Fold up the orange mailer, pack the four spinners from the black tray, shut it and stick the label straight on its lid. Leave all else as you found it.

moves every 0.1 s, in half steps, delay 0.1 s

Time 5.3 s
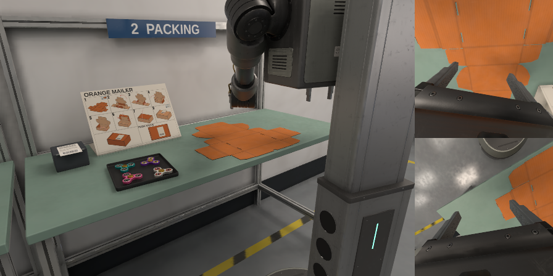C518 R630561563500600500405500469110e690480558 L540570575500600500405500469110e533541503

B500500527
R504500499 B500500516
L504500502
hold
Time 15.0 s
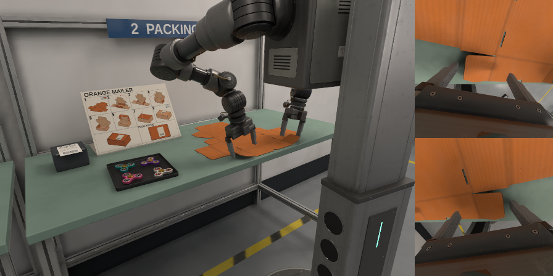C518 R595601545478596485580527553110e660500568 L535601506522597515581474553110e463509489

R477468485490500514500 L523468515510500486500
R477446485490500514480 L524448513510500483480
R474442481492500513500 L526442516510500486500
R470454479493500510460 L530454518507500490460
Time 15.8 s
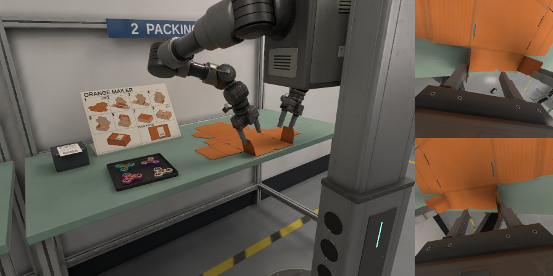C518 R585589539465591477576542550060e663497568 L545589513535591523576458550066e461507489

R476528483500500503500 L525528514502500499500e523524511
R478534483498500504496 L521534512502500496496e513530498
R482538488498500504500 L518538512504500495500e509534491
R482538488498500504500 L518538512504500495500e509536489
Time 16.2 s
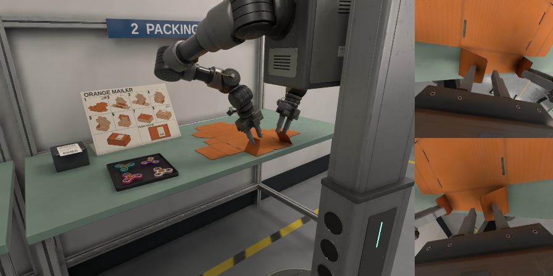C518 R580594535464590476575544550036e658502567 L550594516536590523575457550036e466511491

R487536492498500504500 L513534511504500495500
R491532494498500504500 L509530506
R495522496 L505522504
R498512497 L503514500502500499500
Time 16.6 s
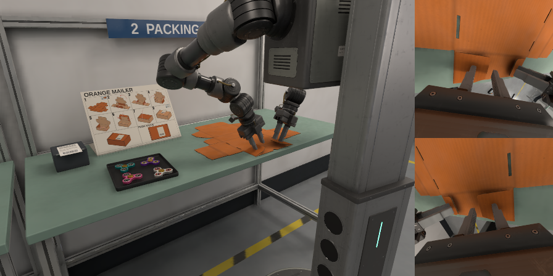C518 R577601534462589474574546549036e656508566 L553601518539589525574454549036e467517489

R499512498
R499508498 L501508502
R504490502499500498500e499484506 L496490498497500502500
R513466508503500493518 L490466493493500507519
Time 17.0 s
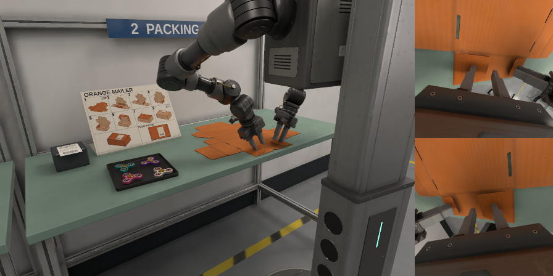C518 R577602534461589475574546549036e656509565 L553602518539588526574453548036e467518489

R521434519512500482500 L476434487487500517500
R526416530519500472538 L464416487483500527539
R530420545521500468500 L444420491480500531500e532380568
R531438561519500472528 L429438494480500531522e520398545
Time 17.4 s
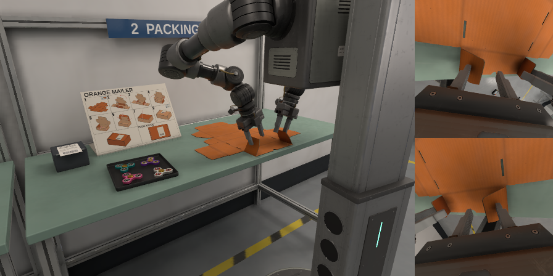C518 R580591537471594481578534552059e652497569 L549591516529594519578465551065e470506497

R534466579514500478500 L411466499485498523500e486432505
R538490591510500483513 L400488500488500518513e462460478
R543504597508500484500 L390504500490500514500e449472463
R541506599508500487511 L391506499492500513511
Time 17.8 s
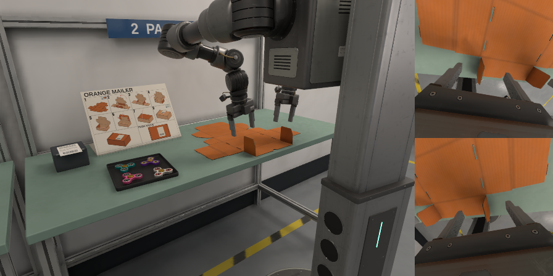C518 R587583552487599491582516554100e648485571 L533583516513599509582484554100e468491500

R541512599509500489500 L392512501492500513500
R539524595507500490500 L398522502493500510500
R533542584505500494500 L409542503495500506500
R524554569e492524499 L426556503
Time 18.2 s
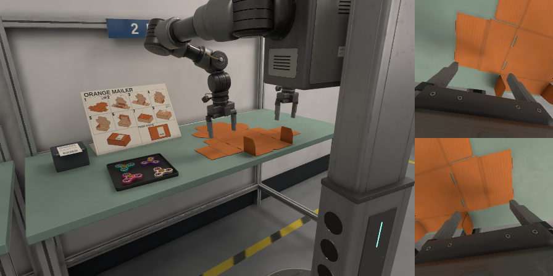C518 R596586572495600496583506555110e650483571 L511586516505600503583494555110e458488491

R515540541e490518500 L457542501
R504516517e493506500 L484516502
Re500502500
hold
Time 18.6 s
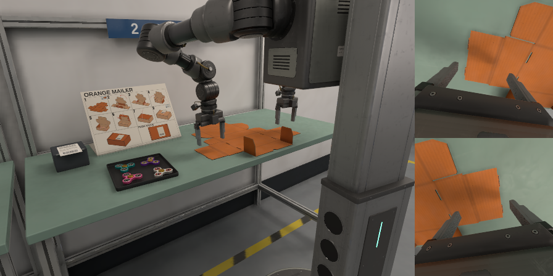C518 R599593581496600497583505555110e649487571 L501594516504600502583495555110e454492486

hold
hold
hold
R497500500
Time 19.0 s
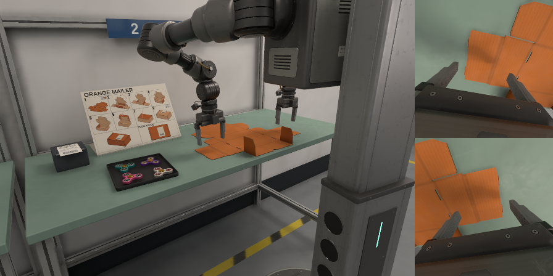C518 R599593581496600498583505555110e649487571 L501593516504600502583496555110e455492486

hold
R499500498
hold
hold
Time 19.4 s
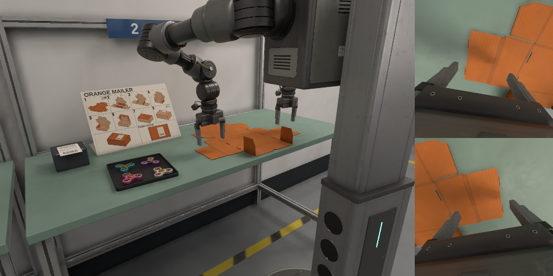C518 R599593581496600498583505555110e649487571 L501593516504600502583496555110e455492486

R496536501 L500536503
R493568500 L502568506
R494574499 L503572505
R494550499 L503550505
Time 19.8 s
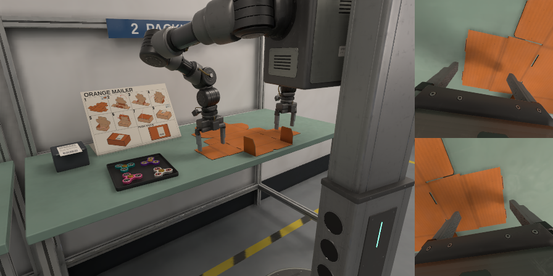C518 R598602581496600497583505555110e647492570 L501602517504600502583496555110e456497487

R494526495 L508526504
R490508490 L512508506
R486508488 L516506508
R485506489 L517504510
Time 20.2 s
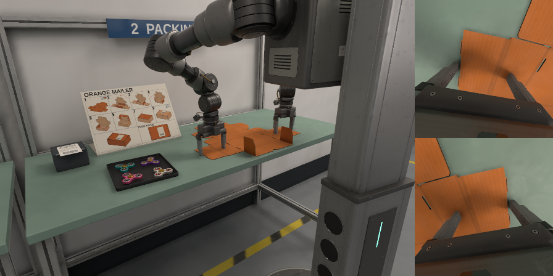C518 R597606581497600499583503555110e644496569 L502606518502600502584497555110e459501488

R486498490 L514496510e501492504
R489488491 L509486506
R487476492 L510474507
R486468490 L513466508
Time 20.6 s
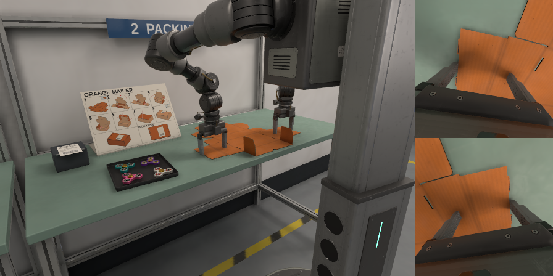C518 R596605580498600499583502555110e643496569 L503605518502600501584498555110e460500490

R485464489 L516464508
R481466487 L518464512504500495500
R478468486495500506500 L520466515
R477468485 L523468515505500494500
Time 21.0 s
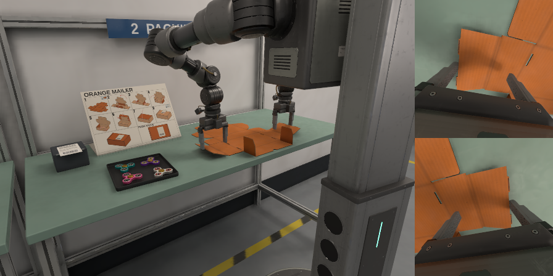C518 R595598579498600499584502555110e644492570 L504598519502600501584497555110e459496490

R474470484 L524470517
R473472483495498506500 L527472517504500492500
R469474480494498509500 L530472521504500492500
R468476479 L532474521506500491500
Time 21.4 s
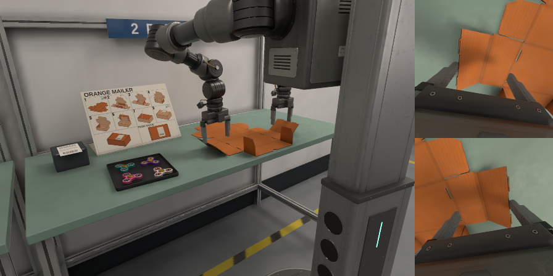C518 R592592577497600497583504555110e644488570 L507592521504600502583496555110e460492492

R464480477 L536480523
R461484476 L537484525
R459488473 L540488525
R459494473496500505500 L541494527
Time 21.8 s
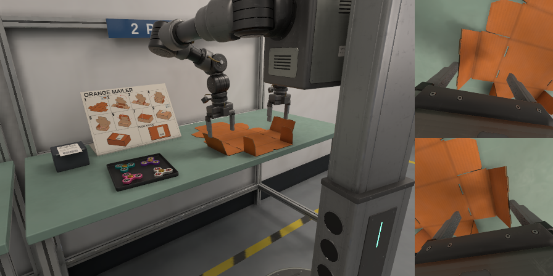C518 R586587573495600497583506555110e641485571 L513587525505600504583494555110e462490495

R460500475 L541498527
R461504476e473504497 L539502527
R465508478e478506496 L533508523
R473508483e483508497 L524508517
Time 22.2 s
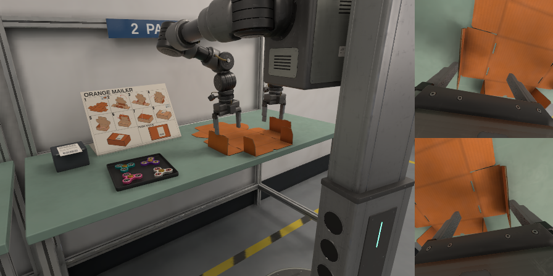C518 R578586568495600496584507555110e635485570 L521586530506600504583493555110e468490500

R497504500e510502500 L501502502
R523494518e528492505 L476494487e474488481
R527480537e529482506 L457480489
R515470548500498500500 L450470506500500500500
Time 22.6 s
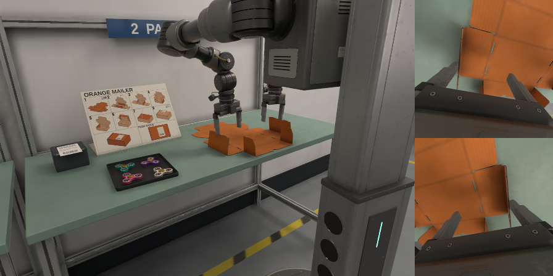C518 R579586569494600496583507555110e634485570 L520586530506600504583492555110e469489501

R489476557 L450476533498500501500
R465490564502500496500 L452490556498500504500
R446512568502500496500 L456510576498500504500
R437528570502500496500 L460526585498500504500
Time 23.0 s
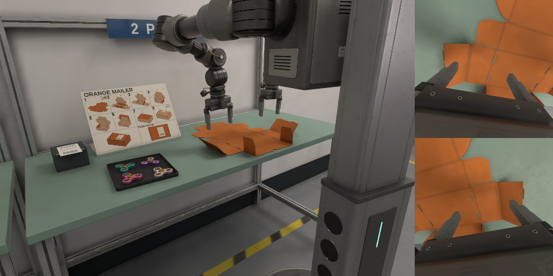C518 R576582581495600496583506555110e632482570 L510582537505600503583494555110e466485499

R442552556 L471550577
R452566539 L483566559
R472548520503500500500 L493550532
R490518507 L498520511
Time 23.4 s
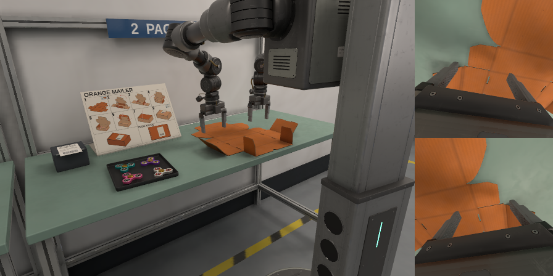C518 R565593591497600496583505555110e613491564 L505592551504600502583496555110e474491504

hold
R500500497
hold
hold
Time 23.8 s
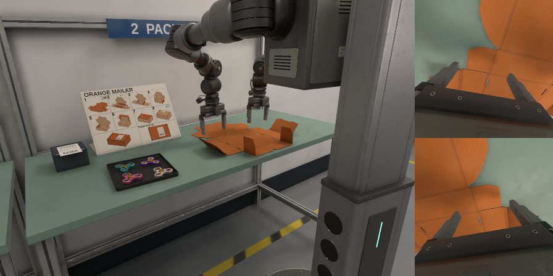C518 R564593592496600497583504555110e611493563 L505593552504600503583495555110e475492505

hold
L500502500
hold
hold
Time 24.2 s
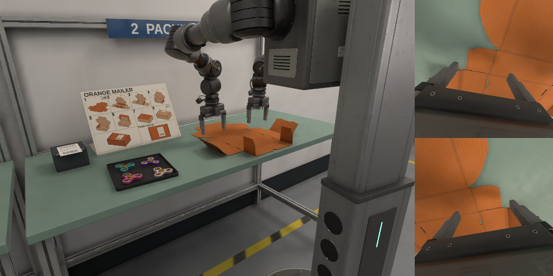C518 R564593592496600497583504555110e611493563 L504594552504600503583495555110e475493505

hold
R497536500 L501536502
R496570498 L504568502
R495574496 L504572502
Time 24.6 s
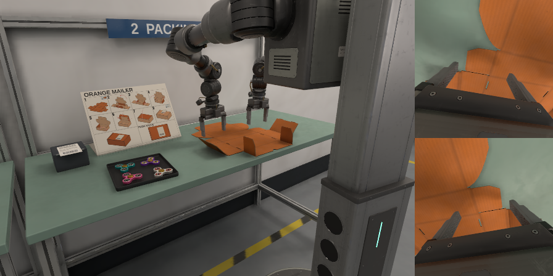C518 R564598591496600497583504555110e610494562 L505598552504600503583495555110e476494505

R494550499 L503550505
R494526495 L509524506
R490510490 L513508505
R486508488 L519508509e516500508
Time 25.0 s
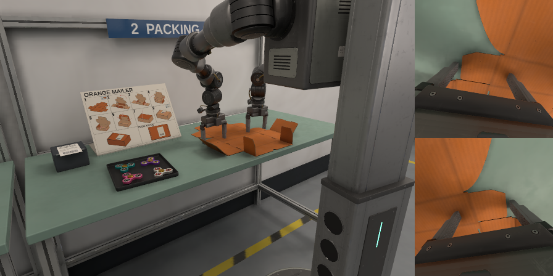C518 R563606591497600499583503555110e605503557 L505606553503600502583497555110e481501506

R485506489 L517506510e510498507
R486498490 L516498508
R490490493 L512488506
R490478493 L510478507
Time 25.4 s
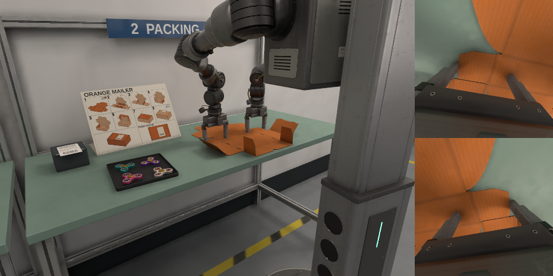C518 R562606590498600499583502555110e603504557 L507606554502600501583498555110e483501508

R489470491 L512470506
R486468488 L515466507
R483470487496500505500 L519466509
R481472487 L519468513504500495500
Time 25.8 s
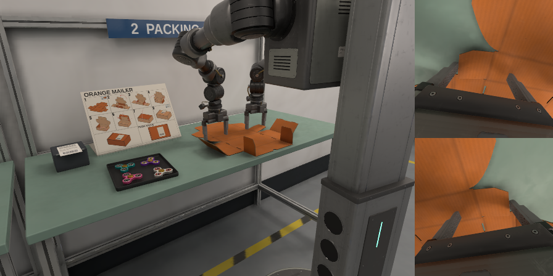C518 R561600590498600499583503555110e605499559 L507601554502600502583497555110e482498508

R478472486495500506500 L522470514503500493500
R477474485 L522474514
R481478487495498506500 L520478510504500492500
R504492502490498514500 L498492497510500486500
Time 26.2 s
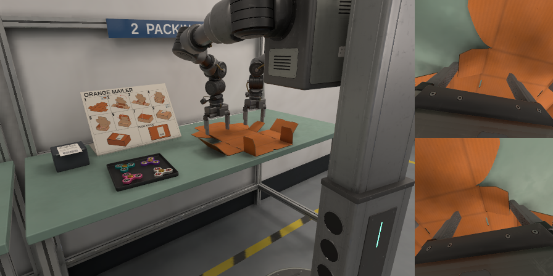C518 R559594588496600498584504555110e606495560 L510594556503600502583496555110e482494509

R528510519487500519500 L472508481513500481500
R536530523485500523500 L463530475514500478500
R526538519486500522500 L473540483515500477500
R512534506488500518500 L490536493512500482500
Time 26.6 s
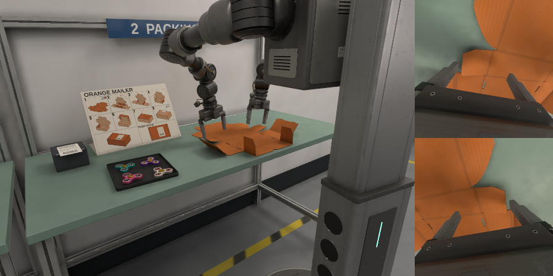C518 R563598591484598489582519554110e615497564 L505598553516598510582481554110e470495501

R500522500492500513500 L499520498509500489500
R489506491493500510500 L513504508507500490500
R481492487493500510500 L521492512508500487500
R477468485490500514500 L523468515510500486500
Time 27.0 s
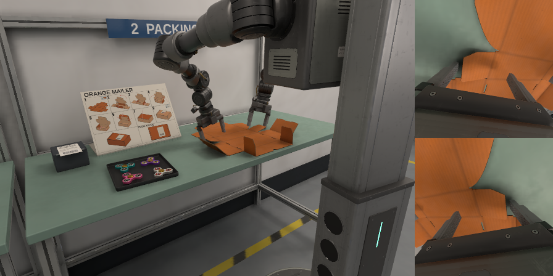C518 R563601591475595483580530553110e618502563 L506601553525596516580470553110e465501495

R477448485492500516480 L523448515511500485480
R473442483490500514500 L528442519510500486500
R470452479493500510460 L531454520507500490460
R468472479 L531472520
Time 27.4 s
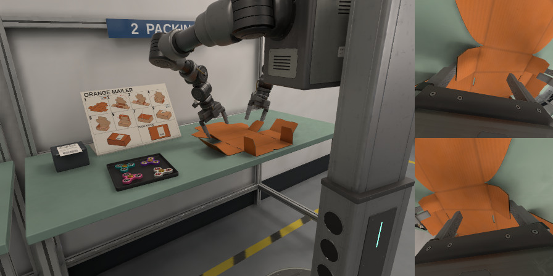C518 R558592588467592478576540550096e623498566 L511592556534591522576460551110e462499493

R469490480500500503463 L530490521500500497460
R472506481 L530506521499500498460
R474518481498500501480 L527518517500500500460
R476528483 L525528514502500499500
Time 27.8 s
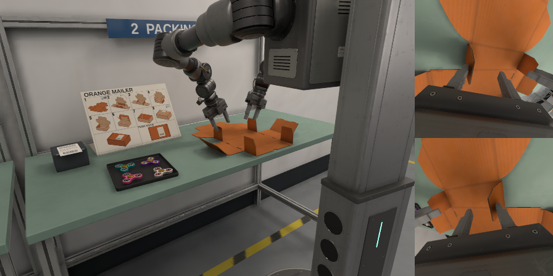C518 R552590584465591477576542550045e622498566 L517590560535591523575458550059e465498495

R478534483498500504496 L522534514502500496485
R481538487498500504500 L519538513504500495500
R483538490498500504500 L515538511
R487538492498500504500 L514536510504500495500
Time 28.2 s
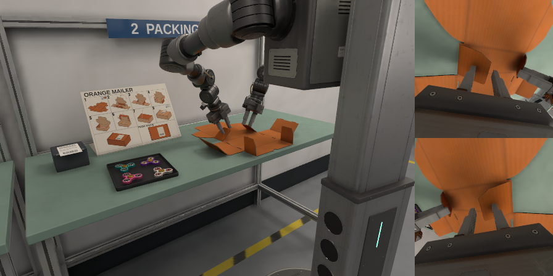C518 R547597581463590475575544550036e617503563 L521597563537590525575455550036e470504498

R491532494498500504500 L510532507
R495524496 L505524504
R496514498498500501500 L503514500e507502503
R496514498
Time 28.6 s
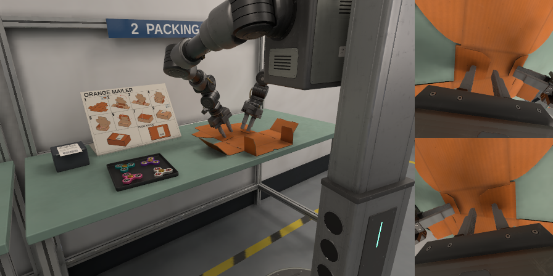C518 R546601580461589475574546549036e614507560 L523602564539589526574454549036e472508498

R499510498 L502508499
R503492500500500497500 L497490495498500501500
R511472505503504493509 L489468488495500506496
R521448505508516487500 L471434467487500517500
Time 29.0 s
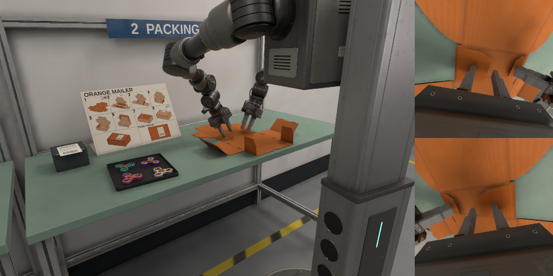C518 R546601580463589475575545549036e613507560 L522601564537589525574455549036e472507498

R528436497510532480514e555442532 L463414441483500524488
R526446484508550480500e555456525 L467416423481492526500
R517462473501562484500 L480436414481480521497
R504478458491564487500 L506464415480460514500
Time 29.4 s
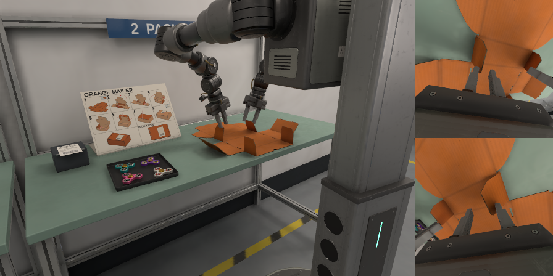C518 R551590579469594489590533529050e623498566 L516585552523596516578472556021e466493498

R494486447480564490503 L530488417482444506497
R490492441475564489500 L545502419482434503500e511506509
R488494442473564490500 L551504420482432503496e522512517
R487494440473562490500 L552502421483434504500e528514522
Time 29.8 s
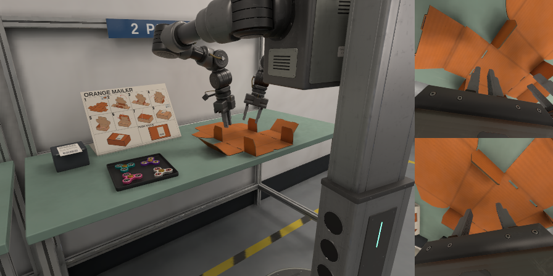C518 R550587568472596490595526483053e627500566 L522583535513598512551483585014e464491497

R489494439473564490503 L552502421485432503500e531518522
R486494439473564490500 L550502422485432503500e542502531
R483496438474564491500 L549502421484432502496e551488537
R482506437474562491500 L551502420482432503500e559474544
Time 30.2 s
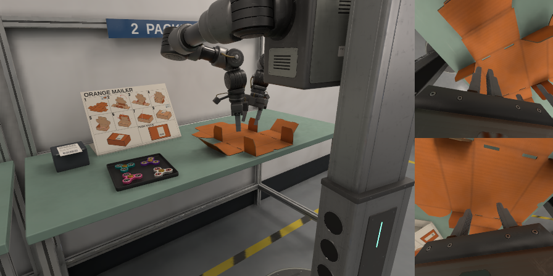C518 R547586556473595485578513439056e625505565 L532583519507600506507493600009e471493502

R481518440477556492500 L551502420482432503500e560488539
R477544443485536493500 L554504420483432504500e560504536
R474564453493514497500 L553512423485436503500e563506534
R481550470 L549538438488452501500e562526525
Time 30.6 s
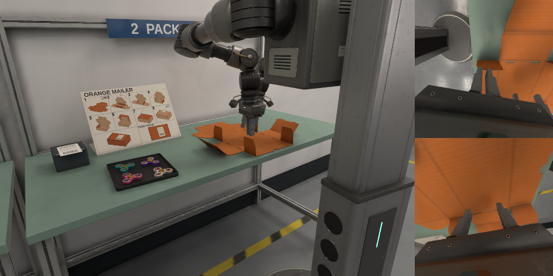C518 R543592544472594481555500417056e623513561 L543584503504600498461503592009e483491510

R493520490 L543558457493472500503e551548513
L528546477497488500503e528546502
L511518492500498500503
L499502498500500500503
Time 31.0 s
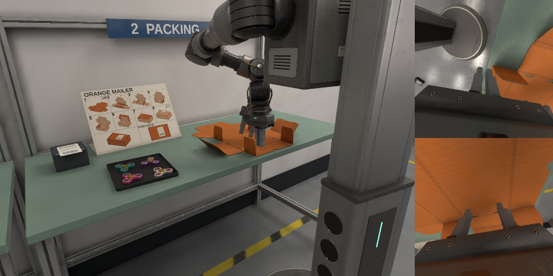C518 R541596542471594481555500417056e620517558 L550593496504600494445507583009e493498513

L497500500500500500503
L500500500500500500503
L500500500500500500495
hold
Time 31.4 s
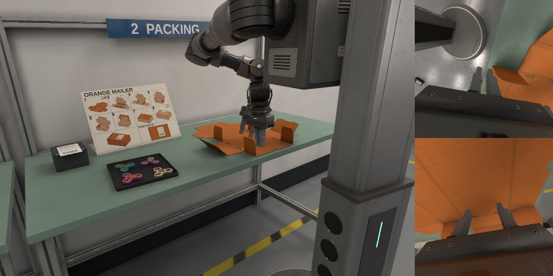C518 R541596542472594481555500417056e620517558 L550593496504600495445507583005e493499513

L500500500
hold
hold
hold
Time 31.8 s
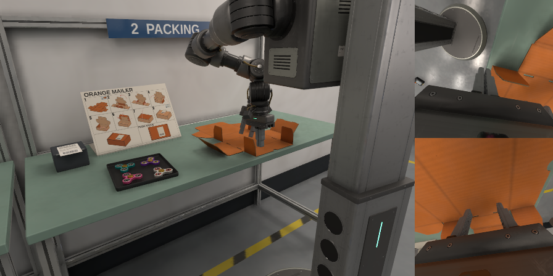C518 R541596542472594481555500417056e620517558 L550593496504600494445507583003e493499513

hold
R502500499 L502498499
hold
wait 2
R504522499 L500506503
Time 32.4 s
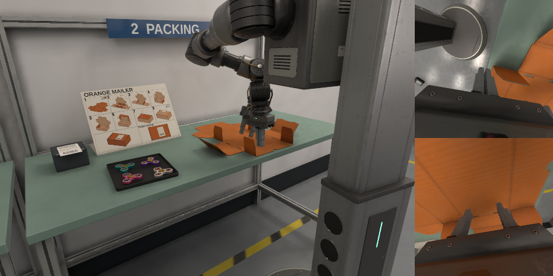C518 R542596542471594481555500417056e620517558 L550592496504600494445507583003e493499513

R506544498 L498510504
R504546499 L496514505
R500532500 L497512507
R500522500 L497512507
